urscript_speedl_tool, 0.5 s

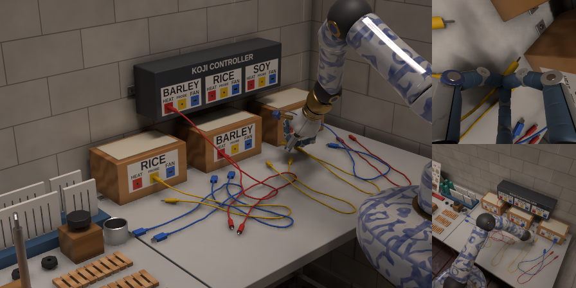R 206 715 1709, -32 82 47, 47 -29 83, 1, tips 0 -10 131, 6 3 129, -8 6 131. Base. Camera 1548, -1 38 92, 100 1 0

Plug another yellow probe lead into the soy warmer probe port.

speedl(in_tool([0.009, 0.040, -0.037, -0.01, 0.02, 0.00]), a=5)
rq_move(255)
set_thumb([0.000, 0.006, -0.002])
set_index([-0.007, -0.003, -0.002])
set_middle([0.006, -0.003, -0.002])
set_base([0.000, 0.000, 0.000])
